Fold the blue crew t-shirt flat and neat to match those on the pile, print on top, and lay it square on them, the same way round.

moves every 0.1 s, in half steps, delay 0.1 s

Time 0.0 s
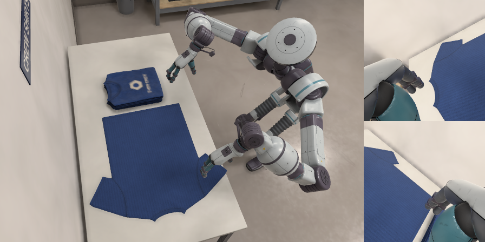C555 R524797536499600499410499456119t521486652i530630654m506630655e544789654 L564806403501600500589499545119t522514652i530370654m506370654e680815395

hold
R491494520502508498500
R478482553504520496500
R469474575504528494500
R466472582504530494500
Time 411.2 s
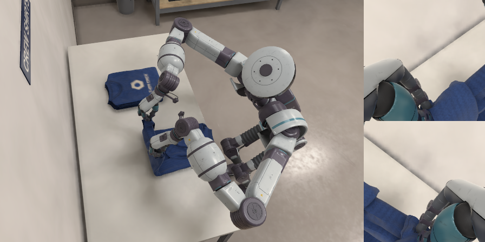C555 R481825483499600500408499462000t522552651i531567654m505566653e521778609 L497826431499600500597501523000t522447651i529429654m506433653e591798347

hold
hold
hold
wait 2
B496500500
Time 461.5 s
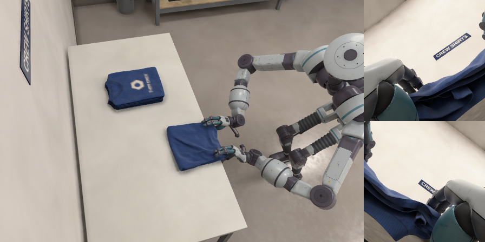C555 R566881507406521473483403484100t521498653i530618654m506618654e645866636 L581882455406521472521598501100t521502653i530382654m506382654e711859389

Rt500503500i500497500m500498500 Lt500498500i500503500m500502500
Rt500504501i500496501m500499500 Lt500496500m500501500
Rt500509501i500493501m500497500 L498500500t500491501i500506501m500503500
Rt500503500i500497500 Lt500498500i500503500m500503500
R498502500t500502500 L498500500t500496500i500503500m500502500
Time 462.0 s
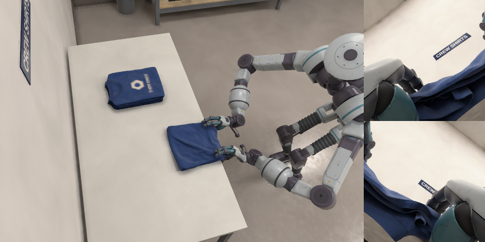C555 R566881507406521473483403484093t521502654i530614655m506616654e645866636 L581882455406521472521598501093t522498653i530385655m506383654e711860389

Rt500510500i500493500m500495500 Lt500490500i500507500m500503500
Rt500499500i500501500m500498500 Lt500501500i500499500m500501500
Rt500497499i500499500 Lt500502500i499500500m500501500
Rt500497499m500499500 Lt500501500i500501500
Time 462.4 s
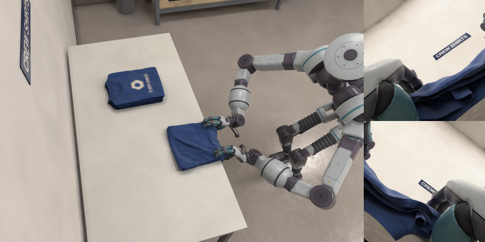C555 R566881507406521473483403484081t522509654i530609655m506612654e645866636 L581882455406521472521598501082t522491654i530391655m506387654e711860390

Rm500498500 L500502500t500500499i500502500m500502500
Rt500501500m500499500 Lt500498500i500503500m500505500
R498500500t500507500i500495500m500498500 L498502498m500505500
Rt500502500i500499500 L498500498t500494500i500504500m500501500
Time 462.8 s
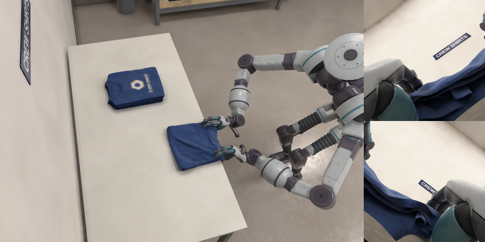C555 R566881507406521473483403484084t522506653i530610655m506611654e645866636 L581882455406521472521598501083t522493653i530391655m506389654e711860390

Rt500503500i500499500m500499500 Lt500499500i500501500m500501500
Ri500498500m500499500 Lt500497500i500503500m500502500
Rm500495500 Lt500490500i500507500m500506500
Rt500506500i500497500m500498500 Lt500499500i500501500m500502500
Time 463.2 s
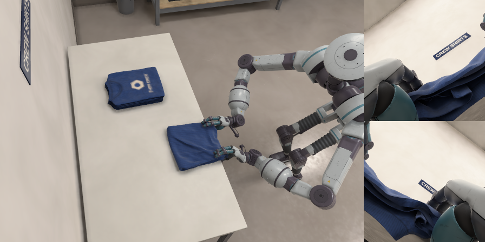C555 R565881507406521473483403484078t522510653i530607655m506610654e645866636 L581882455406521473521598501077t522490653i530394655m506392654e711860390

Rt500501500i500499500 Lm500501500
Rt500501500i500499500m500499500
Rt500498500i500501500m500498500
Rt500501500i500498500 Lt500499500i500502500m500502500
